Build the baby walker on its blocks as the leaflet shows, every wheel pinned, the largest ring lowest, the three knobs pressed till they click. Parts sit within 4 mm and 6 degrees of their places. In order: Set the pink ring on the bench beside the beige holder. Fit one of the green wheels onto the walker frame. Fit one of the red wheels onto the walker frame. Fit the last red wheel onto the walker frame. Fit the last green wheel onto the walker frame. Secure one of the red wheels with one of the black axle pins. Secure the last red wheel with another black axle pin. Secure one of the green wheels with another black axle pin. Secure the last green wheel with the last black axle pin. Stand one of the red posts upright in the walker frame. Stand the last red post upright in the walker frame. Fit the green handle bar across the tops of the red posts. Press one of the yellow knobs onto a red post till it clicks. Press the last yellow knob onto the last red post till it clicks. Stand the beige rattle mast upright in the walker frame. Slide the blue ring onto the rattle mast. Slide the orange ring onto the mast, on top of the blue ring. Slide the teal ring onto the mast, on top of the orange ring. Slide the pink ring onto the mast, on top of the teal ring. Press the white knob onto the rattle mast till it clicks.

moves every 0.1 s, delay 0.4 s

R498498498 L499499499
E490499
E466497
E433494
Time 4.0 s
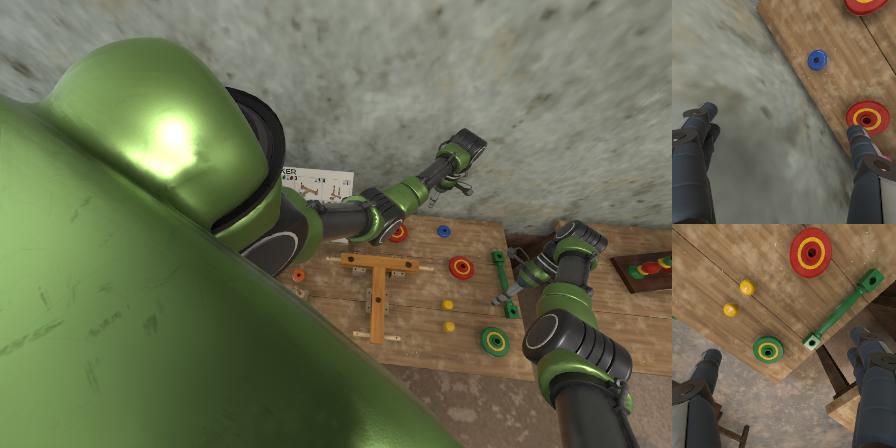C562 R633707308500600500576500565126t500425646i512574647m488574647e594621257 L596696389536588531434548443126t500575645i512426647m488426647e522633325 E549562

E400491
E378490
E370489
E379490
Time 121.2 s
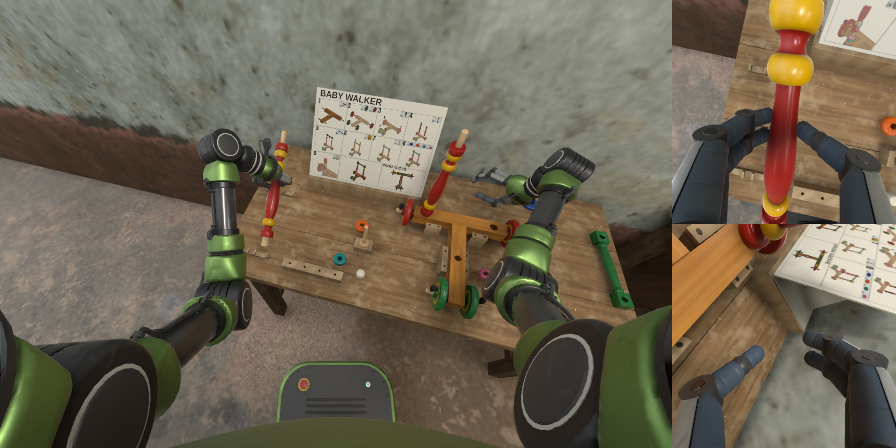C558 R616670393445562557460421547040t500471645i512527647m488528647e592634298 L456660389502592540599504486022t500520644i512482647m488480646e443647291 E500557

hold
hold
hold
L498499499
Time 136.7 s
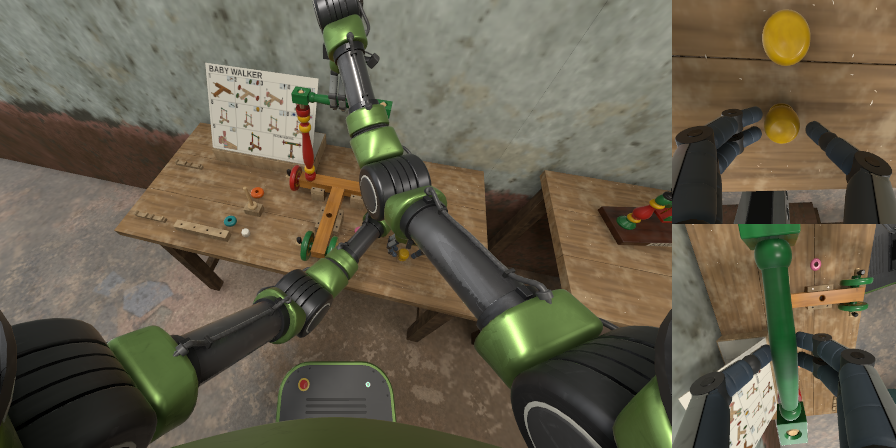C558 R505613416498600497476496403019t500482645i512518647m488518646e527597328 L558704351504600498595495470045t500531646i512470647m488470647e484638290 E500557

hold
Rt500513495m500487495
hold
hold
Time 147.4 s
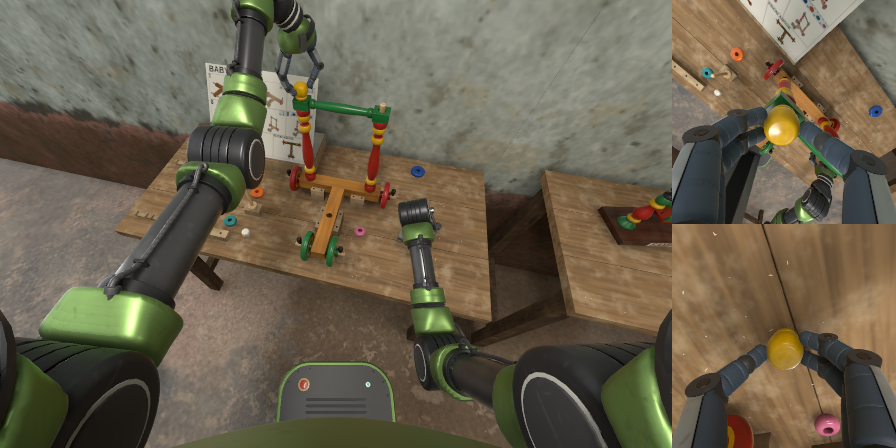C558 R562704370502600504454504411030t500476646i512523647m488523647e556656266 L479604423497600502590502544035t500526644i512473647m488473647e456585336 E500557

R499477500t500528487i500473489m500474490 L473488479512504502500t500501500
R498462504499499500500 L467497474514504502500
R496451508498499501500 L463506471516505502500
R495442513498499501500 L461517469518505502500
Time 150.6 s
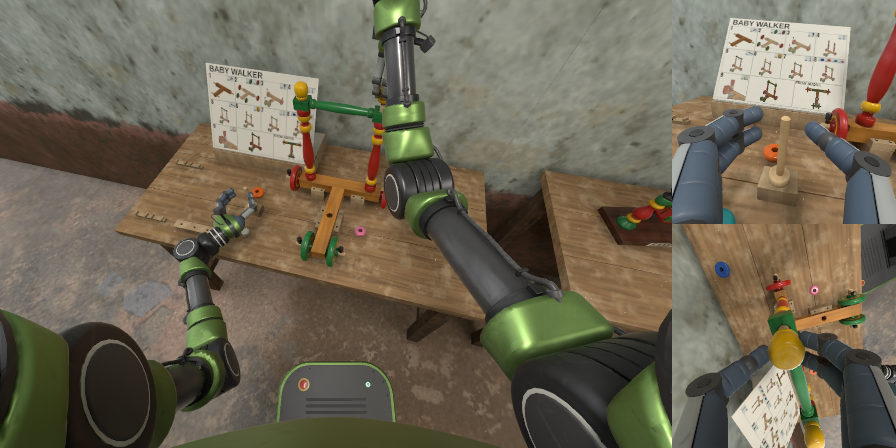C558 R532598410499600498459498409026t500479644i512523647m488522646e539599331 L424677390512500599599500488043t500530645i512471647m488470647e438657262 E500557

R502499498 L502499499
L502499500
R502499498
hold
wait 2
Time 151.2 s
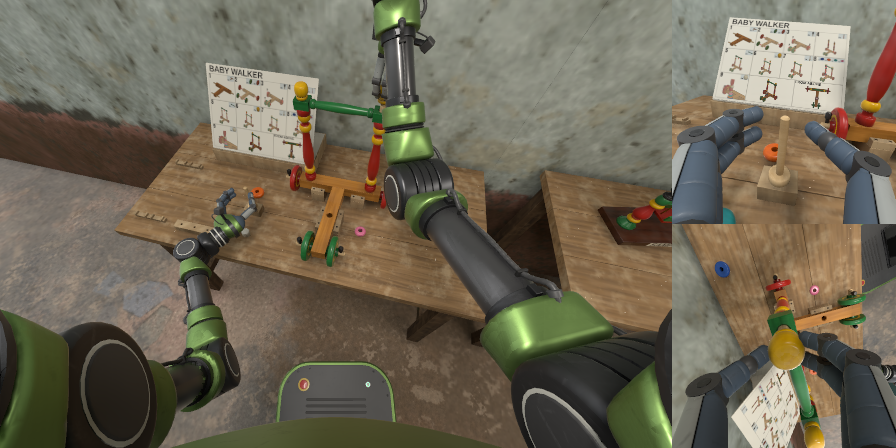C558 R532598410499600498459498409026t500479644i512523647m488522646e539599331 L425677390512500599599500488043t500530645i512471647m488470647e438657261 E500557

R502502500500500501500 L501503504t500495500i500506499m500506499
R503504500499500502500 L502508508
R503507500 L503512512t500495500i500505500m500506500
R502508500 L503513513t500495500i500504500m500505500
R501510499 L503512512t500498500i500501500m500501500
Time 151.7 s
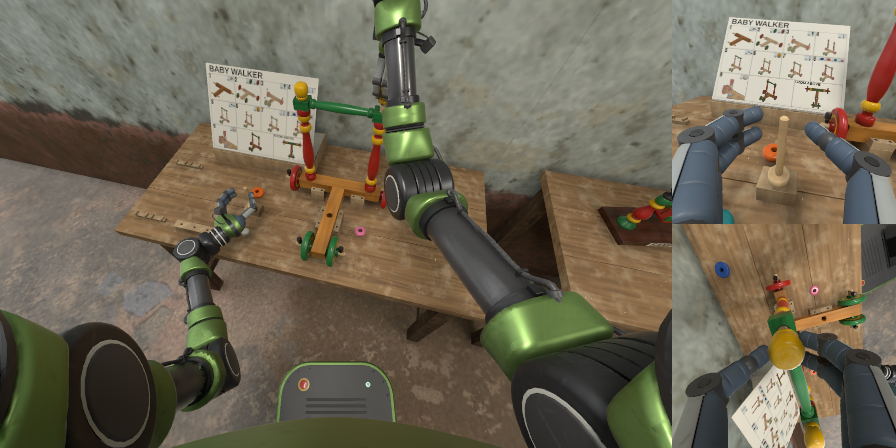C558 R532599410499600498459498409026t500479644i512523647m488522646e539599331 L425678390512500599599500488041t500529645i512472647m488471647e438657262 E500557

R501510499 L502509510t500489497i500508498m500508498
R501509498 L502505505t500497500i500502500m500502500
R501507499 Lt500492497i500507498m500507498
R501507499 Lt500504502i500498501m500498501
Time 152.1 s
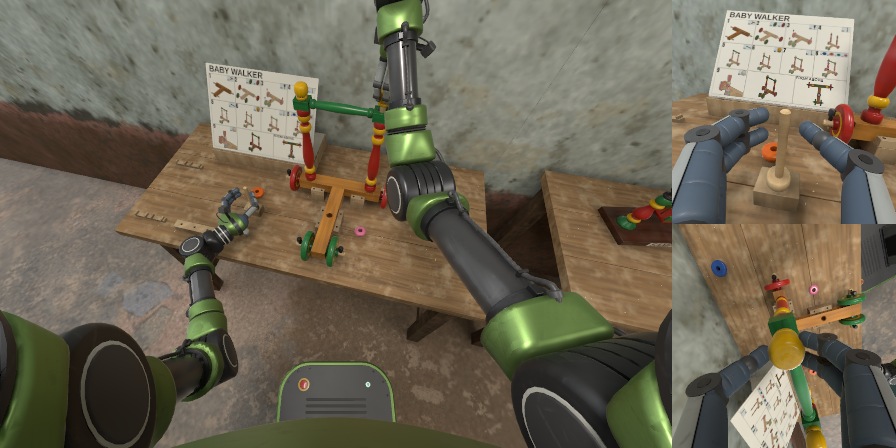C558 R533602410498600497459496409026t500479644i512523647m488522646e540601330 L426683395512500599599500488029t500523645i512477646m488478647e436655267 E500557

R501508499 Li500498501m500498501
R501509498t500526489i500472487 Lt500505502
R501512498
R501512499
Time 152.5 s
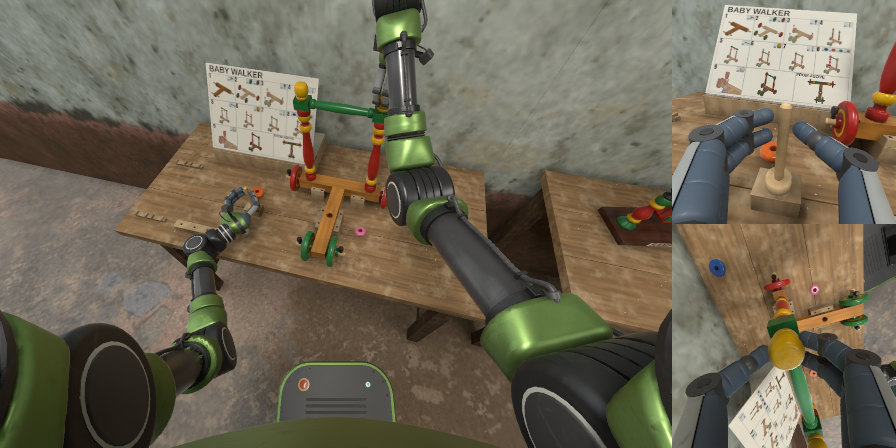C558 R533605410497600497459497409026t500479644i512523647m488522646e540603329 L426684397512500599599500488017t500517644i512482645m488482645e436655269 E500557

hold
R502506499t500529486i500475491m500476491
R502500499
R502496499
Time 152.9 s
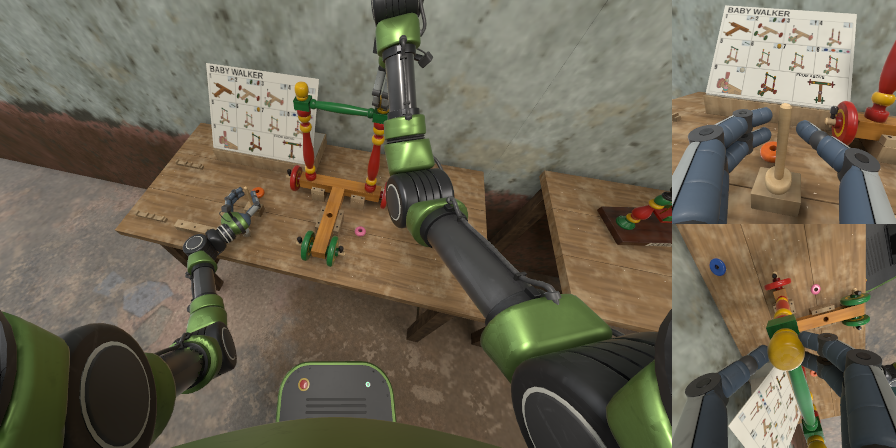C558 R533606411498600499459498409026t500479644i512522646m488522646e541604330 L426684397512500599599500488025t500522646i512480646m488480647e436655270 E500557

R502492499
R501491498
L500498498
hold
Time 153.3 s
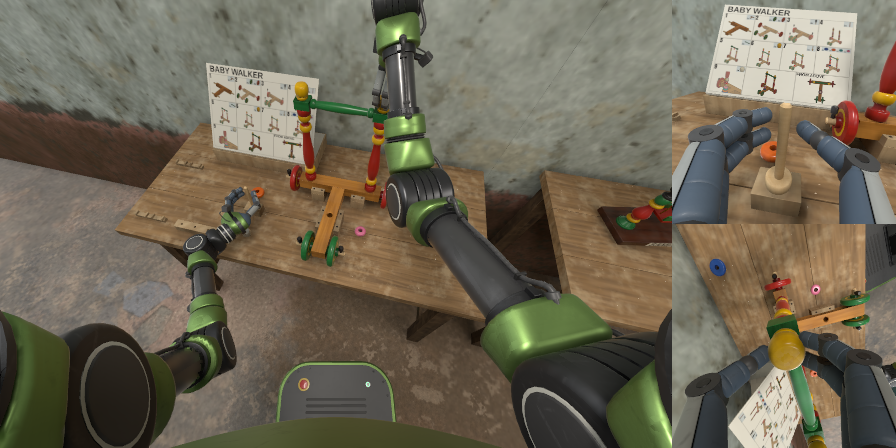C558 R533605410498600498459497409026t500479644i512523647m488522646e540603329 L426684397512500599599500488025t500522646i512480646m488480647e436655269 E500557

hold
L501499499
Ri500473489m500474489
hold
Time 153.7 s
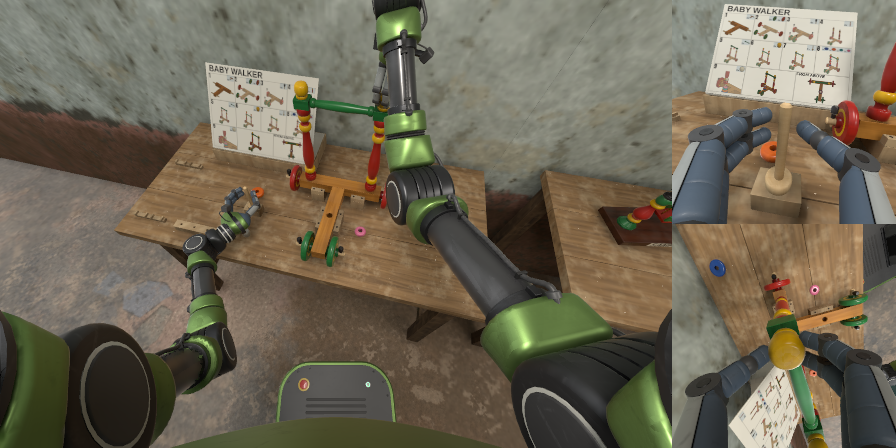C558 R533604410498600497459497409026t500479644i512523647m488522647e540602329 L426684396512500599599500488025t500522646i512480646m488480647e436655269 E500557

R502498498
R501501498
R501504498
R501504498
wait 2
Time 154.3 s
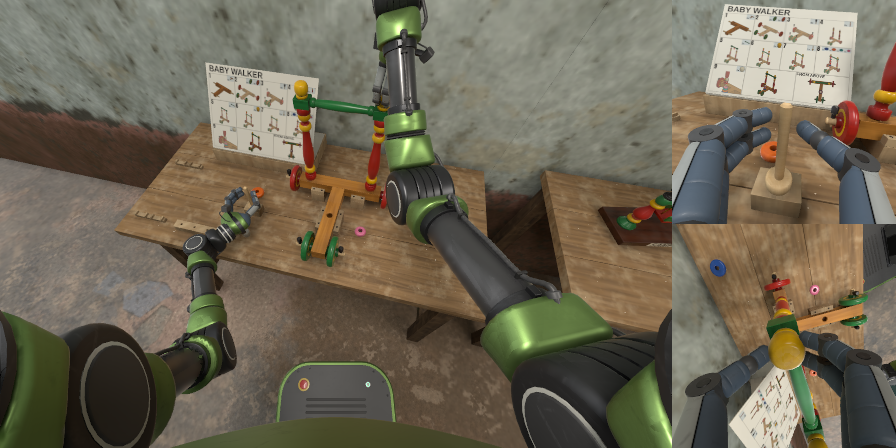C558 R533604410498600497459497409026t500479644i512523647m488522647e540602329 L426684397512500599599500488025t500522646i512480646m488480647e436655269 E500557

R501499499
hold
Rt500522491i500479493m500480493 Lt500495500i500504500m500504500
Rt500508498i500493498m500493498 L500500500m500505500
R501498498t500499500i500501500m500501500 Lt500495500i500505500m500505500
